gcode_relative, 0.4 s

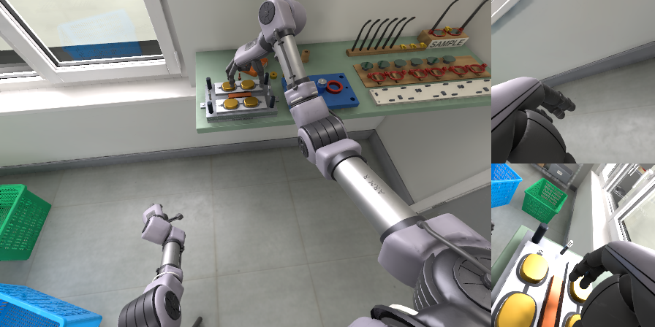R 664 -404 904, 0 0 -100, 71 70 0, 81, tips 15 -3 125, 25 93 126, 5 94 125, -11 40 66, -27 38 59. L 617 80 479, 0 0 -100, -100 0 0, 96, tips 15 12 123, 26 -105 124, 5 -106 125, -16 -106 122, -40 -102 103. Base. Camera 212 -41 1384, 39 -31 -87, -62 -78 0

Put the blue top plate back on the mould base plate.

T1 G91 G1 X-28.2 Y-46.3 Z12.2 A0.2 B-0.4 C-15.6 S53.5
T1 M100 (thumb) 0.1 12.3 -0.3
T1 M100 (index) -0.2 -6.7 0.0
T1 M100 (middle) 0.0 -8.1 0.0
